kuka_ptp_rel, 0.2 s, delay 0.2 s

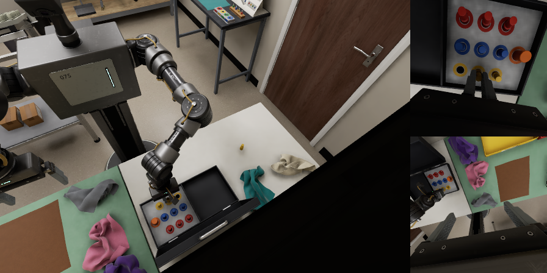R joints 143 8 -132 79 -74 57 148, 547 -175 1303, 0 0 -100, 0 -100 0, 110. L joints 88 13 -108 83 -69 -8 159, 579 113 896, 15 0 -99, -2 -100 0, 13. Torso joints 789. Base. Camera 880 98 1835, -47 28 -84, 45 89 5

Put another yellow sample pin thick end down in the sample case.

L: PTP_REL {A1 -0.17, A2 0.04, A3 -0.04, A4 0.01, A5 0.11, A6 -0.16, A7 -0.04}
L: GRIP(9.9)
